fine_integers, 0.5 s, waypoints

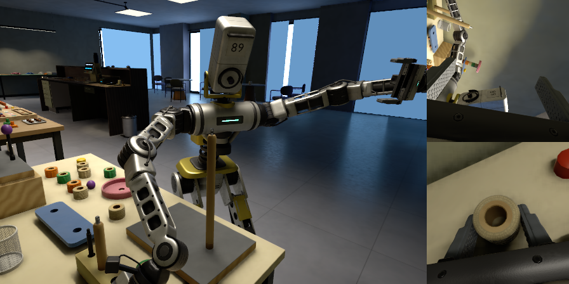R 579 -526 24, 14 -76 -64, -98 -18 0, 54. L 479 343 499, -1 -100 2, 14 2 99, 110. Base. Camera 997 -486 533, -87 41 -28, 42 91 2
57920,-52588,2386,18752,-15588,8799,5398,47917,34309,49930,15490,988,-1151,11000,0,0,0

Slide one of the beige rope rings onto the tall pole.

57920,-52556,3433,18737,-15596,8801,4406,47920,34303,49928,15490,989,-1151,11000,-1,-1,-1
